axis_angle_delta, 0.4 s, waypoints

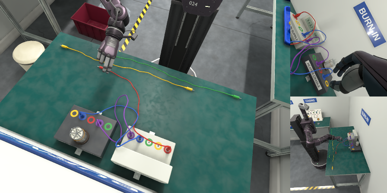R 498 -309 169, 50 -25 -83, 86 23 45, 17, tips 12 25 105, 20 54 105, 6 54 105, -8 34 55, -18 33 50. Base. Camera 846 -104 713, -44 -5 -90, -23 97 6

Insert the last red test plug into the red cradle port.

position: -7.2 -7.5 -4.8; rotation: 0.46 0.78 -0.43 29.3; gripper: 1.7; thumb: 0.0 0.0 0.0; index: 0.0 0.0 0.0; middle: 0.0 0.1 0.0; ring: 0.0 0.0 0.0; little: 0.0 0.0 0.0
base: 0.0 0.0 0.0
